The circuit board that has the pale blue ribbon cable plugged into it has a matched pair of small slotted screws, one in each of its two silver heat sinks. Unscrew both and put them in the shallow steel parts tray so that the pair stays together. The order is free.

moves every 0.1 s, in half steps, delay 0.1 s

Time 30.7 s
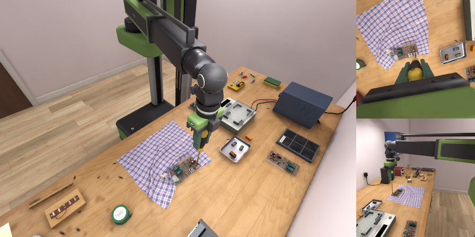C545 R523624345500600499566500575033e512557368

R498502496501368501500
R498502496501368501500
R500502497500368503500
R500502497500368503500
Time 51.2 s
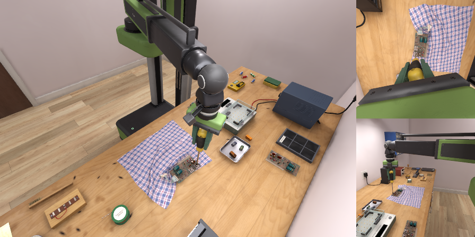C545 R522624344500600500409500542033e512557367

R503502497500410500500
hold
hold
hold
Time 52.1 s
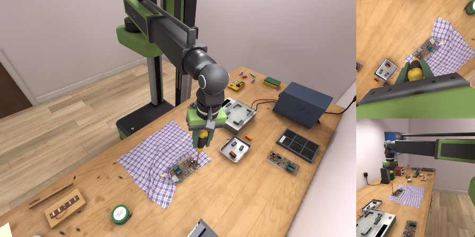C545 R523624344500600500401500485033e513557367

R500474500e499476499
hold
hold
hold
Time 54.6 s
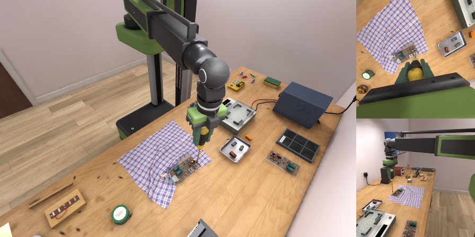C545 R523620345500600500595500532033e512553368

R500500500
hold
hold
hold
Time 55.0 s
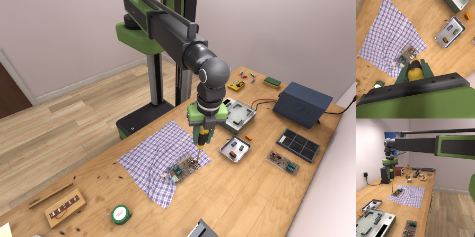C545 R523620345500600500599500512033e513553368

R500500497
R500500497500502500500
hold
hold
hold
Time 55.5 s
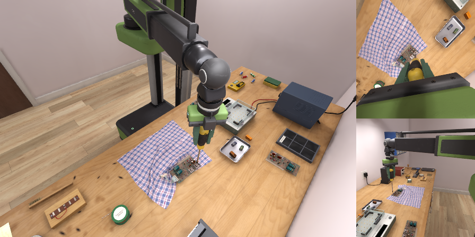C545 R523620345500600500599500512033e513553367

R500504500
R500514500e499516501
R500524500e499526501
R500526500e499528501
hold
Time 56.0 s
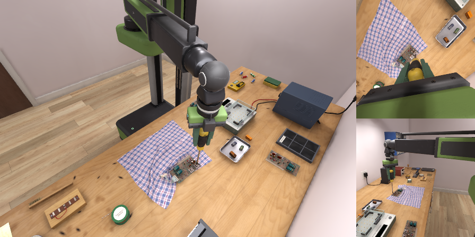C545 R523623345500600500599500512033e513556367

hold
hold
hold
R500502500500456500500
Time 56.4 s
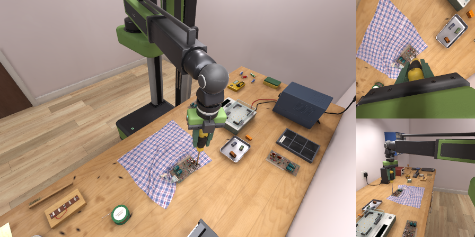C545 R523624345500600500599500512033e513557367

R499502499500412500500
R497502500500378500500
R497502500500368500500
R497502500500366500500
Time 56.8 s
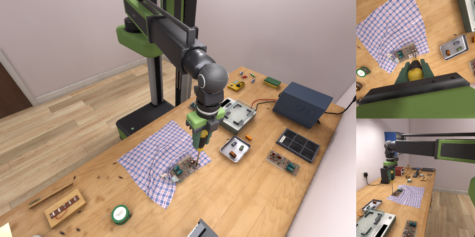C545 R522624345500600499582500557033e512557368

R500502497501366501500
R500502497501366501500
R500502497501374501500
R500502497501410501500
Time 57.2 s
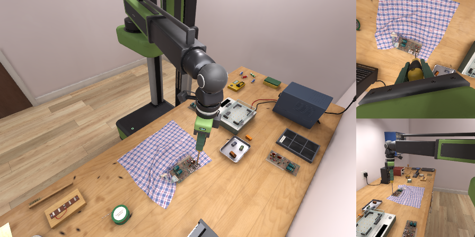C545 R522624345500600499517501599033e512557368

hold
hold
hold
hold
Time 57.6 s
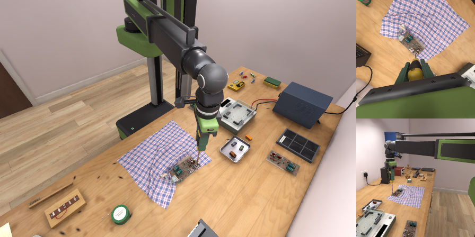C545 R522624345500600500488500599033e512557367

hold
R500494500e499492499
R500482500e499480499
R501474499e499472499
R500474500e499476499
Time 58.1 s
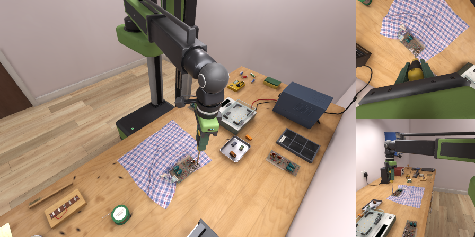C545 R522623344500600500487500599033e512556367

hold
hold
hold
R494500497500540500500
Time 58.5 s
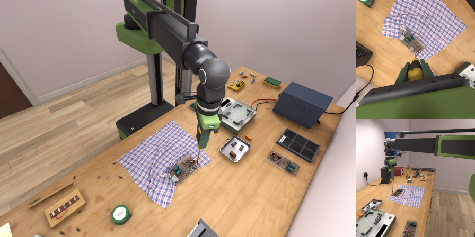C545 R522620344500600500487500599033e512553367

R491500495500580500500
R488500492500612500500
R488500492500620500500
R490500490500622500500
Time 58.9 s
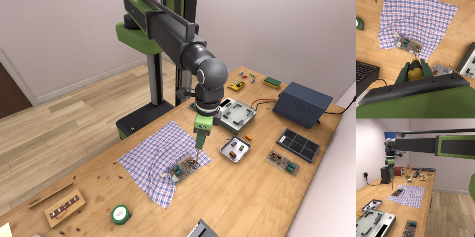C545 R521620343500600500533500594033e511553367

R490500490500622500500
R491500492500622500500
R491500492500622500500
R490500493499622499500
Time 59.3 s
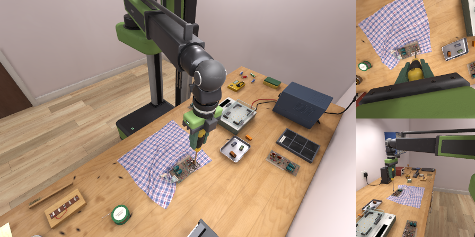C545 R519620342500600500587500549033e510553365

R488500492499622499500
R490500490500622500500
R490500490500616500500
R493500493500582500500
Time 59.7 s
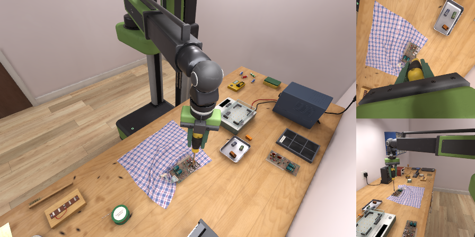C545 R518620341500600500598500478033e508553364

hold
R499500499500514500500
hold
hold
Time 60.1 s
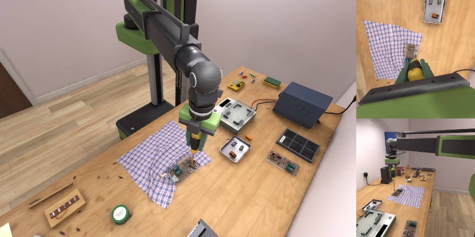C545 R517620340500600500588500452033e508553363

hold
R501500501
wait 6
R499504501
R499516501e499516501
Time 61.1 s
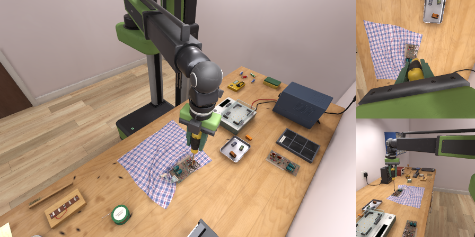C545 R517620340500600500588500452033e508553363

R500526500e499528501
R500530500e500530500
hold
hold
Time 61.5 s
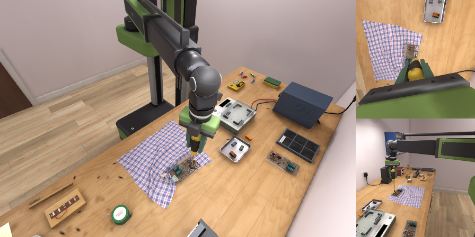C545 R517623340500600500588500452033e508556363

hold
hold
hold
hold
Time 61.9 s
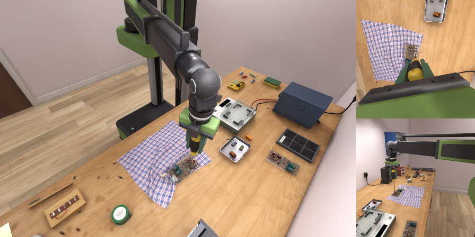C545 R517624340499600500588501452033e508557363

hold
R501502499
hold
hold
hold
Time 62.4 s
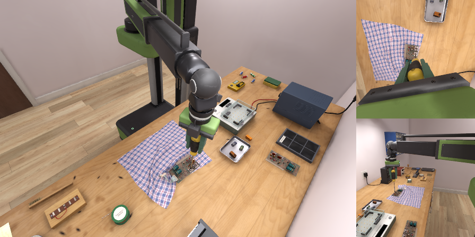C545 R517624340499600500588501452033e508558363

hold
R500502497500458497500
R500502497500416497500
R500502497500384497500
R501502496500376497500
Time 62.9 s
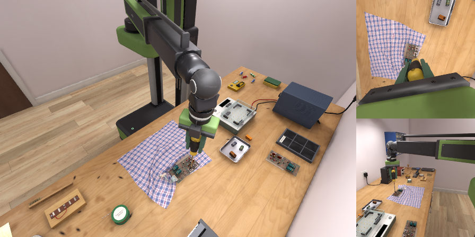C545 R517624340499600501598501479033e508558363

R500502497498372496500
R500502497498372496500
R499502499498372496500
R501502499499372499500
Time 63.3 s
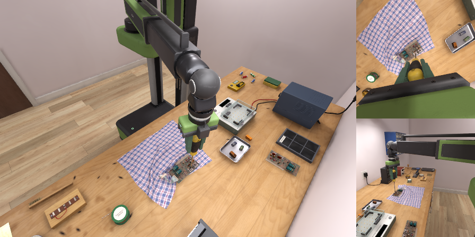C545 R516624340499600501590500543033e507558363

R501502499499372499500
R503502497499370499500
R498502493500372497500
R498500496499372499500
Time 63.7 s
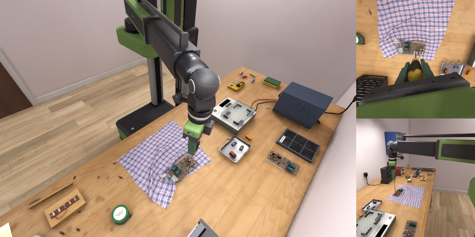C545 R516625340500600500536500593033e507558363

R500502494499372499500
R503500497497370500500
R503500494499370499500
R503502494499372499500
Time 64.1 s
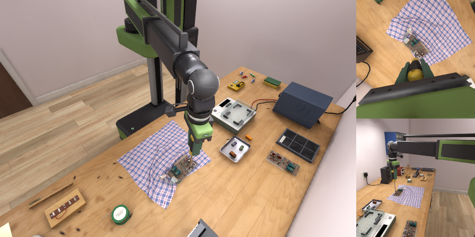C545 R516625340500600501462499592032e507558363

R504502496499372499500
R504502496499372499500
R507502495499372499500
R504500496498378496500
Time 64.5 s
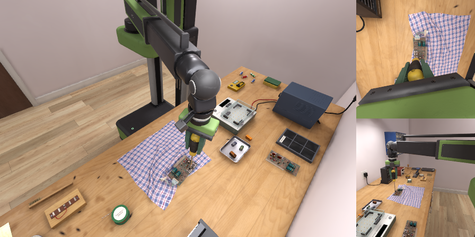C545 R516625340499600501409498540032e508558362

R503500497498414496500
R503500497498454496500
hold
hold
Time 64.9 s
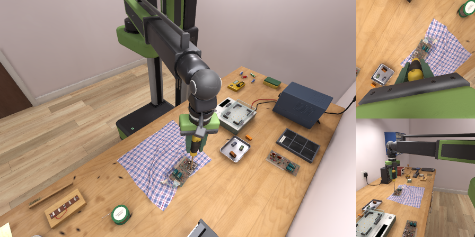C545 R517625340499600500401499486032e508558362

hold
hold
hold
R501494499
R501482499e497482500
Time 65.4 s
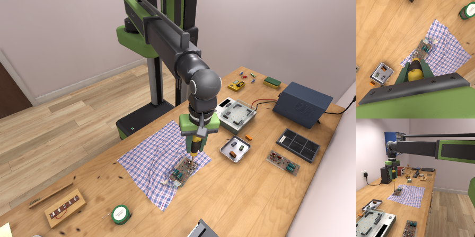C545 R517625339499600500401499485032e508558362

R500472500e497474500
R499472501e499474499
hold
hold
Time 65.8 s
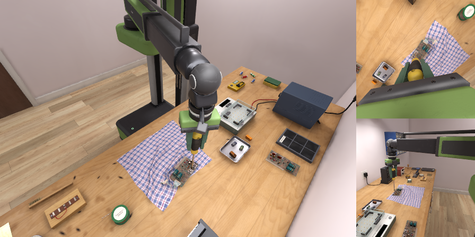C545 R517621339500600500401500485032e508554363

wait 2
R499500499
R497500497500506500500
R497500497500544500500
R500500497500586500500
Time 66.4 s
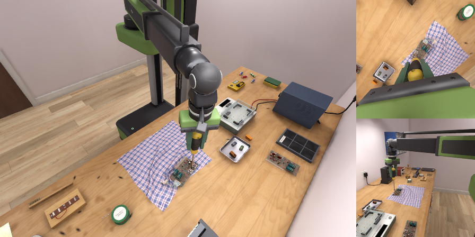C545 R517620339500600500401500487032e507553363

R500500497500618500500
R501500499500630500500
R500500497500632500500
R501500499500632500500
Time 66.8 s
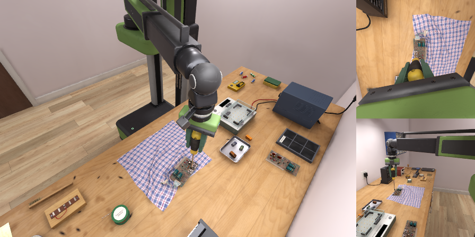C545 R517620339500600500414500552032e507553362

R500500497500632500500
R500500497500634500500
R500500497500634500500
R500500497500634500500
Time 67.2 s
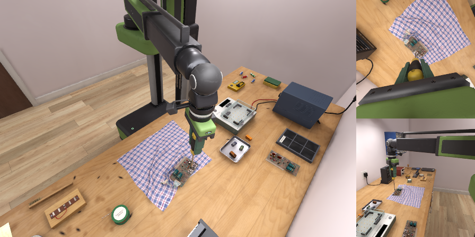C545 R517620338500600500477500597032e508553362

R499500499500634500500
R499500499500634500500
R499500499500634500500
R499500499500632500500
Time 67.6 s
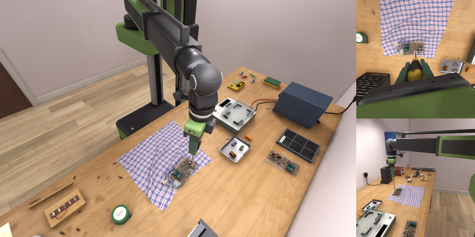C545 R517620338500600500554500584032e508553361

R497500500500632500500
R497500500500626500500
R496500502499590499500
hold
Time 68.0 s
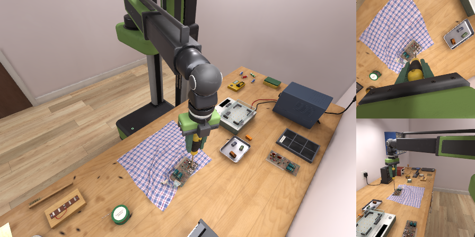C545 R516620338499600500597500523032e507553361

hold
R500500500500504500500
hold
hold
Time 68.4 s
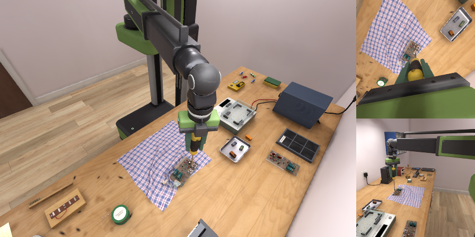C545 R516620338500600500599500511032e507553362

R501500499
R501500496
hold
hold
hold
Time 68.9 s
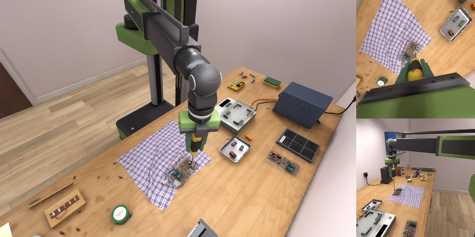C545 R516620338500600500599500511032e507553361

R500502500
R500510500e499510499
R500522500e499522499
R500528500e499530499
R500526500e499526499
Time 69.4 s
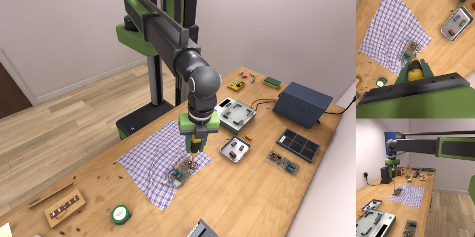C545 R516623337500600500599500511032e507556361

hold
hold
hold
hold
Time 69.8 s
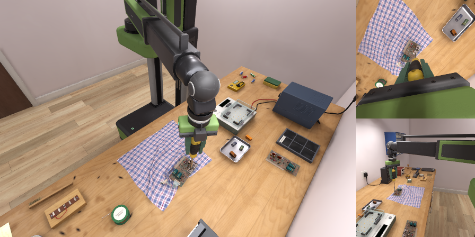C545 R516625338499600500599501511033e507558361

hold
R501500499
hold
hold
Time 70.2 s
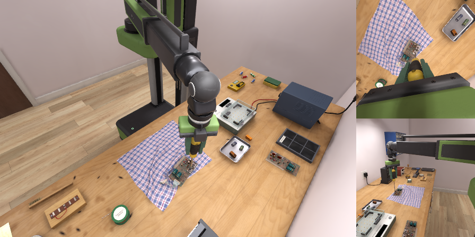C545 R516625338499600500599501511032e507558361

R503500497500468497500
R504500498500426497500
R504500498500388497500
R507500501499372499500
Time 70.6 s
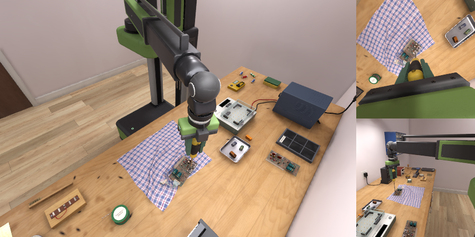C545 R516625338499600500594500535032e507558360

R507500501499366499500
R506500503499366499500
R504500501501364499500
R504500504500364500500
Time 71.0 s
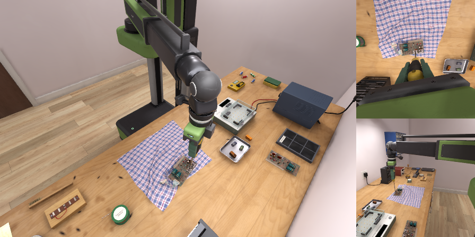C545 R517625338500600500542500591032e508558361

R500500506499364499500
R499500504499366499500
R496500504499366499500
R499500501500366500500
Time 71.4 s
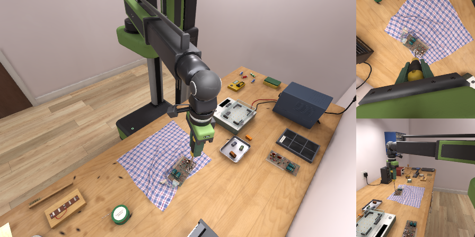C545 R517625339500600500455500589032e508558362

R494500503499364499500
R496500502500364500500
R494498503500366500500
R494498500500368500500
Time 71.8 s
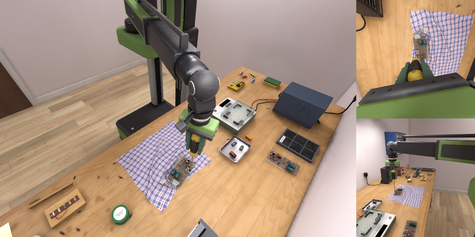C545 R517625340500600500408500539032e507558363

R496500499500398500500
R497500500500442500500
R500500500
hold
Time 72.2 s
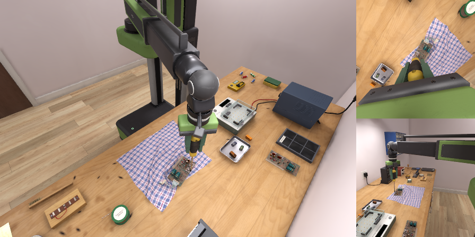C545 R516625340500600500401500485032e507558363

hold
hold
R500492500e499492501
R500478500e499478501
R500462500e499464501
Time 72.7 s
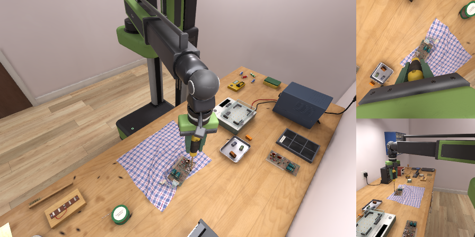C545 R516625340500600500401500485032e507558363

R500456500e499456501
R500462500e499464501
hold
hold
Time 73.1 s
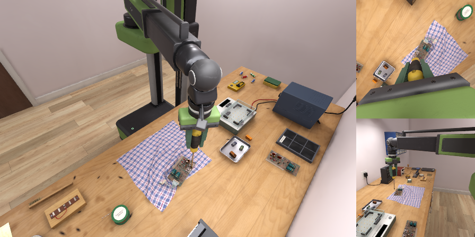C545 R516618340500600500401500485032e507551363

R499500501500498500500
hold
hold
hold
